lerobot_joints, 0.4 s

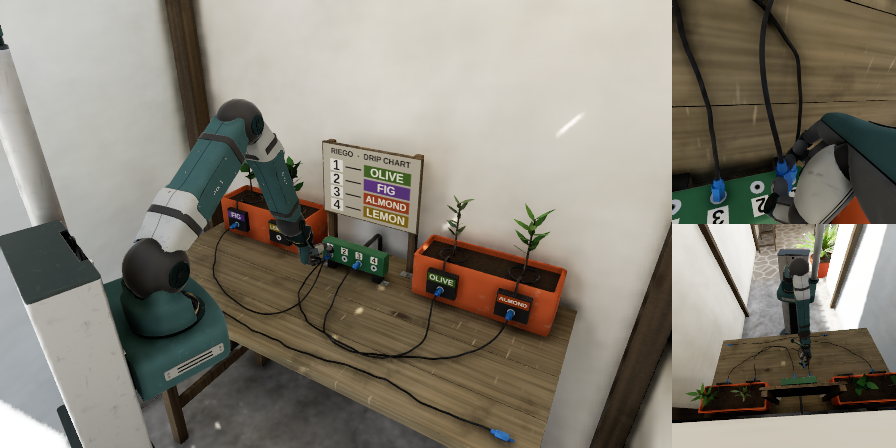R joints -23 49 109 -15 -127, 625 197 103, 90 -14 -41, -26 58 -77, 3, tips 17 33 107, 18 58 108, 7 45 63. Torso joints 739. Base. Camera -147 -739 847, 58 67 -46, 75 -66 -1
{"j1.pos": -22.6, "j2.pos": 48.8, "j3.pos": 109.0, "j4.pos": -15.4, "j5.pos": -127.4, "grip.pos": 4, "thumb_x.pos": 17.4, "thumb_y.pos": 33.2, "thumb_z.pos": 107.0, "index_x.pos": 18.3, "index_y.pos": 58.3, "index_z.pos": 108.4, "middle_x.pos": 6.5, "middle_y.pos": 44.9, "middle_z.pos": 62.5, "t1.pos": 738.9, "forward.pos": 0.0, "left.pos": 0.0, "turn_left.pos": 0.0}

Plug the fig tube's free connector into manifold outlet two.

{"j1.pos": -22.7, "j2.pos": 50.9, "j3.pos": 104.4, "j4.pos": -12.8, "j5.pos": -128.4, "grip.pos": 0, "thumb_x.pos": 19.4, "thumb_y.pos": 48.2, "thumb_z.pos": 98.0, "index_x.pos": 21.3, "index_y.pos": 43.3, "index_z.pos": 99.4, "middle_x.pos": 6.5, "middle_y.pos": 45.9, "middle_z.pos": 60.6, "t1.pos": 739.0, "forward.pos": 0.0, "left.pos": 0.0, "turn_left.pos": 0.0}
